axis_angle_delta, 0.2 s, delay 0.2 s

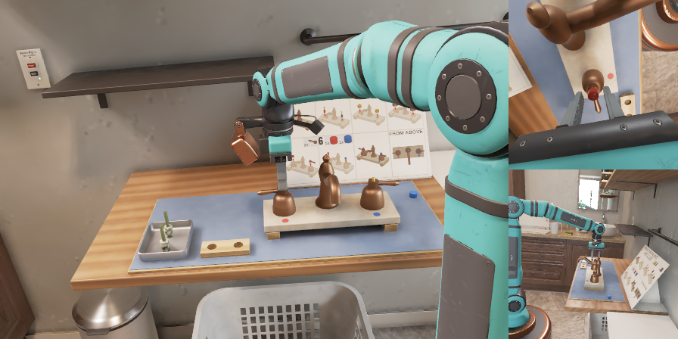R 600 145 893, 0 0 -100, -99 14 0, 36. Camera -289 292 1364, 90 -9 -44, -14 -99 -9

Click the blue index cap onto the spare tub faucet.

position: 0.0 -0.1 1.5; rotation: 0.03 0.05 -1.00 2.5
